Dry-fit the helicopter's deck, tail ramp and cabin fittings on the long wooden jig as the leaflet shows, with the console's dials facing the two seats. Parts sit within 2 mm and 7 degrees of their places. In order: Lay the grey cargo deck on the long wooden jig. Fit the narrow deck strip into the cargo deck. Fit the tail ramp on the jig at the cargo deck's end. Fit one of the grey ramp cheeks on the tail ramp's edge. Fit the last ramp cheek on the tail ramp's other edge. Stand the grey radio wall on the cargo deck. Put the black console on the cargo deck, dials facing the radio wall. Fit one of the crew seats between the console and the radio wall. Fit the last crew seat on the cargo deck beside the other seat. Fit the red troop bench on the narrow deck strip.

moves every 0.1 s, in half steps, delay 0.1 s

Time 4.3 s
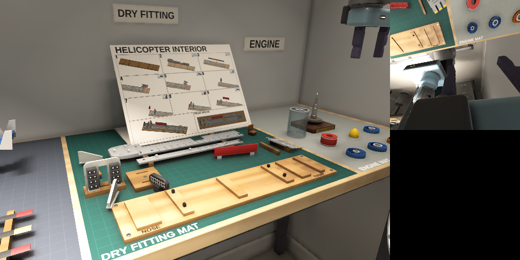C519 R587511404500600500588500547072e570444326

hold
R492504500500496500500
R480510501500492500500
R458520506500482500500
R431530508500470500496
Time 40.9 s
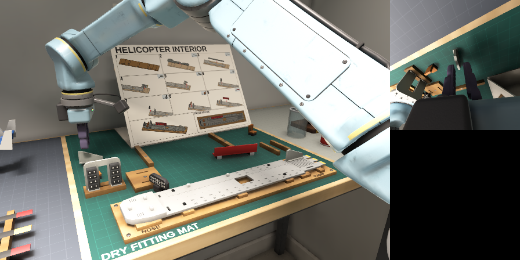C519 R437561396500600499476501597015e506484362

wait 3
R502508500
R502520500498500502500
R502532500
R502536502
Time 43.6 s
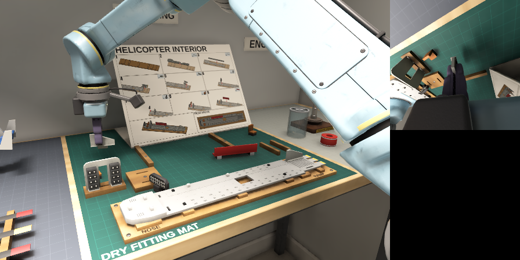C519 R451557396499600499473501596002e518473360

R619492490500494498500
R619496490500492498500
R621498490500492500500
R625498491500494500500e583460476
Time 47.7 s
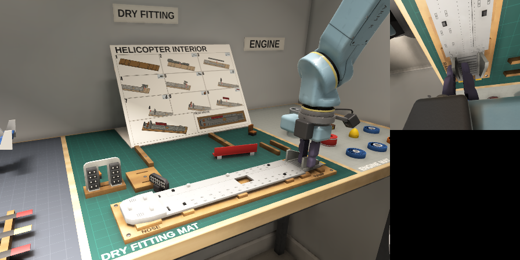C519 R562567386499600499453501588012e577450339

R502486496
R500464498
R490452497500508500500
R474452497500522500500
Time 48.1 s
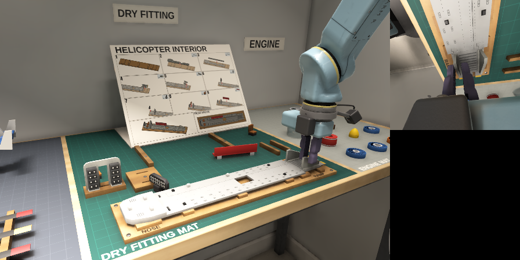C519 R562561386499600499454500589012e575448334

R450460493500540500500
R426472490500562500500
R413480487500574500500
R413488487498574500500
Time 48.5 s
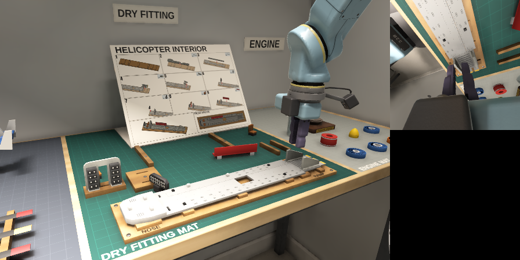C519 R549554384499600499489500599012e566445328

R415492487498572500500
R414494489500572500500
R414494489500572500500
R414494489498572500500
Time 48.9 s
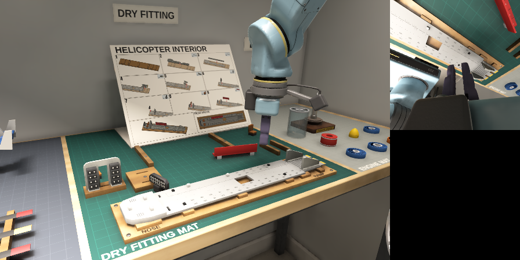C519 R530552381499600500542501591012e558445329

R415494487498574500500
R415494487500574500500
R413494487500576500503
R410494489500576500500
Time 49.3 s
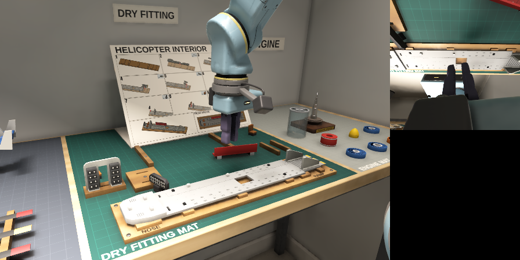C519 R514550379499600499580501560012e552446330

R409494487500578500500
R409494487498578500500
R405492487498580500500
R404494489500582500500e449516511
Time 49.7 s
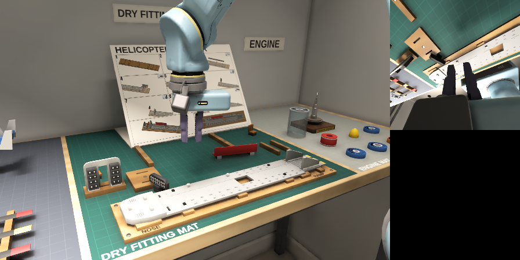C519 R491549376500600499600500498015e538449333

R403494487500584500500
R401496487500586500500
R401500485500584500500
R405508485500582500500
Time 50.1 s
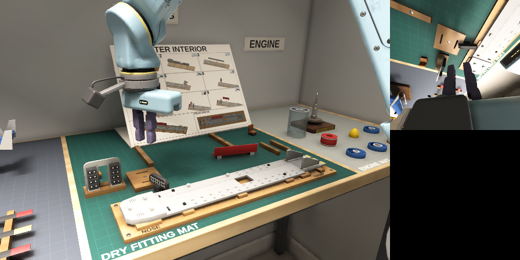C519 R470548373500600499579499439015e525454334

R426522490500564500500
R454530494500540502500
R480526499500520502500
R494514500
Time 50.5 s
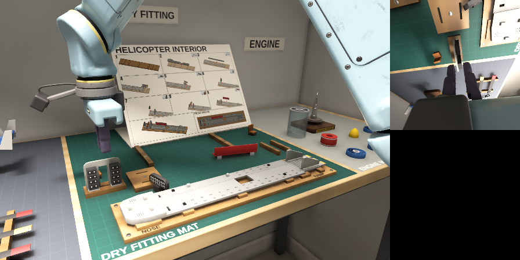C519 R456552371500600499549499413015e515458334

R500506502
hold
R502500500
hold
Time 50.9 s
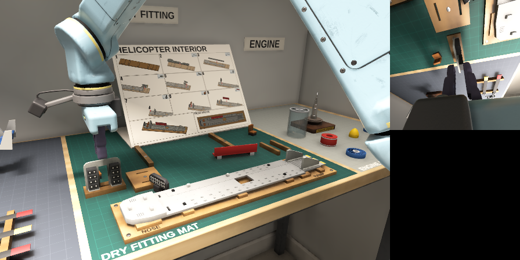C519 R455554371500600499547499412015e514459335

hold
hold
R500508498
R502518498
R502526498
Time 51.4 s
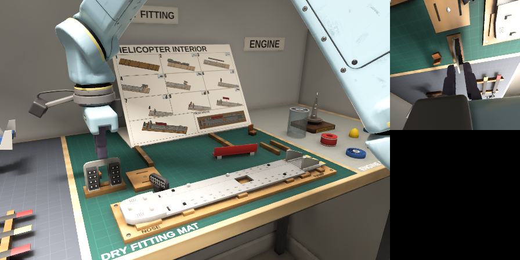C519 R455555370500600499547499412015e514459335

R502526498
R500520498
R500512498
hold
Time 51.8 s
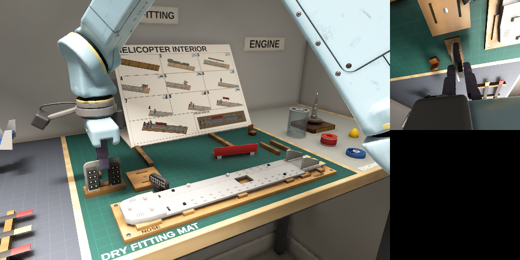C519 R456560370500600499547499412015e513461336

hold
R500500500502500500485
hold
R500500500500500500500
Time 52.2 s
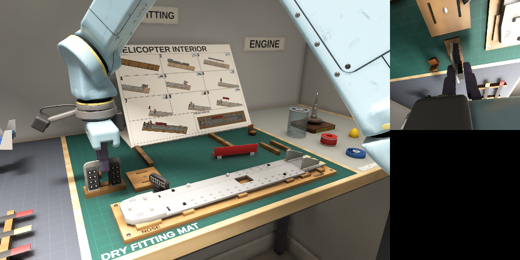C519 R456560370500600500547500412012e512461336

R500500500
hold
hold
hold
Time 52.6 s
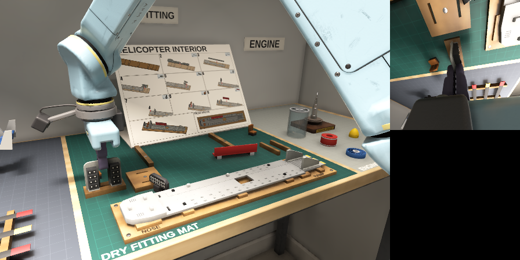C519 R456560370500600500547500412002e512461336

hold
R500484500
R502468498500498500500
R512460493500484500500
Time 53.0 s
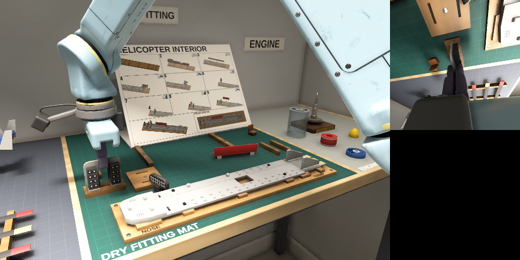C519 R456558370500600500547500412002e514459335

R523460487500466500500
R537466480500446500500
R550476473500428500500
R556484469500418500500
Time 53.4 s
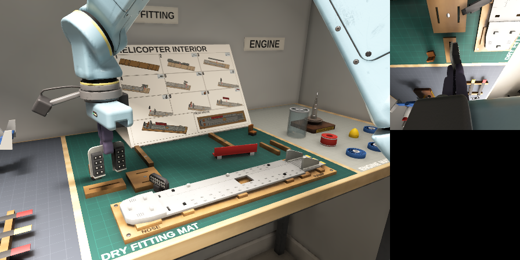C519 R462550366500600500572500431002e523453332

R558488467500412498500e557474489
R560492465500410498500
R560496467500412500500
R558502467500416500500
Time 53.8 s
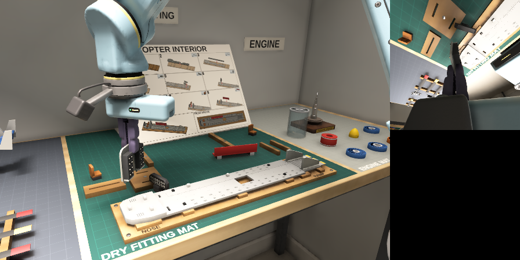C519 R475548359500600500600500491002e535448328

R552508471500420500500
R539520478500438498500
R527530483500458498500
R512526493500480500500
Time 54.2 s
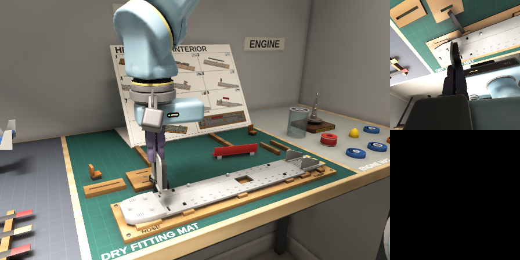C519 R485551353500600500591500542002e540446325

R504514498
R500506500
R500502500
hold
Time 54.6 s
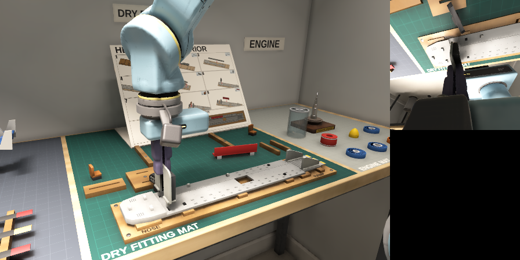C519 R486554353500600500588500547002e539446326

hold
hold
R500506500
R502514500500500498500
R502516502
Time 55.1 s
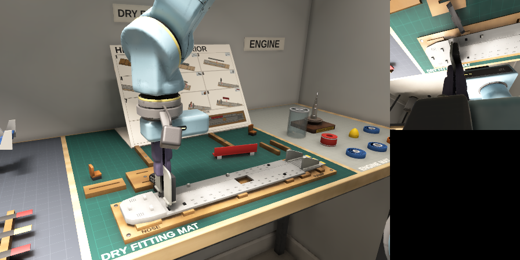C519 R487555353500600500588500547002e539447327

R500512500
R500510500
R500510500
R500508500
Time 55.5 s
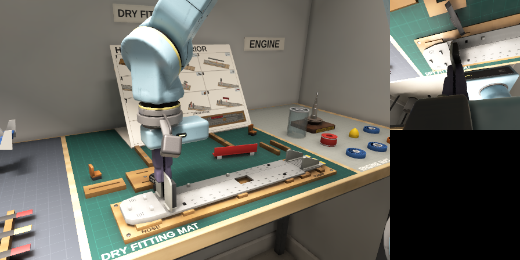C519 R487558353501600500588500547002e537448329

hold
hold
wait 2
R500502500500500500510
R500502500500500500506
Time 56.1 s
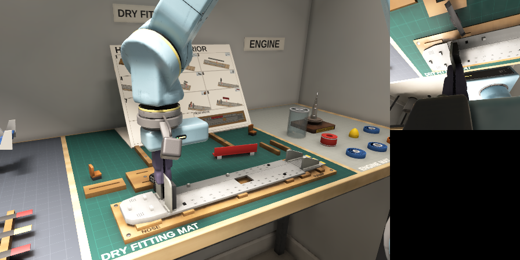C519 R487558353501600500588500547003e537448329

hold
hold
R500498500
R498498500
R496488498
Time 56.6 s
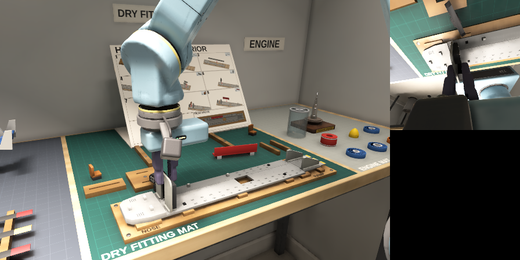C519 R486558353501600500588500547012e537448329

R498472498
R498462508500496500500
R493466522500488500500
R488478539500474500505
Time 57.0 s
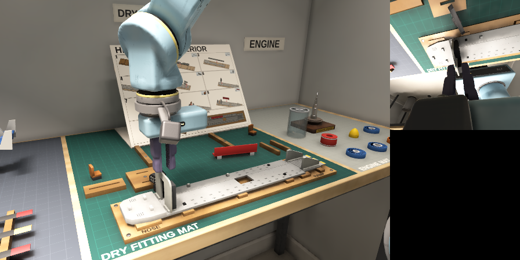C519 R486552354501600500587500549012e539446326

R483492561500460500500
R483508563498460502503
R485522547498470502500
R491534526500482500500
